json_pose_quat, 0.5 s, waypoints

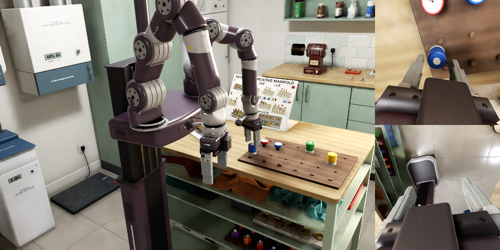R 330 -249 268, 0 0 -100, 0 -100 0, 94. L 237 387 78, 4 7 -100, 84 -54 0, 54. Base. Camera 693 -1024 759, -46 81 -37, 88 48 -6
{"right": {"position": [0.330, -0.249, 0.268], "rotation": [0.000, -1.000, 0.000, 0.001], "gripper": 0.094}, "left": {"position": [0.237, 0.387, 0.078], "rotation": [0.020, -0.876, -0.480, -0.036], "gripper": 0.054}, "base": [0.000, 0.000, 0.000]}

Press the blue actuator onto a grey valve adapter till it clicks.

{"right": {"position": [0.331, -0.249, 0.268], "rotation": [0.000, -1.000, 0.000, 0.002]}, "left": {"position": [0.236, 0.389, 0.078]}}
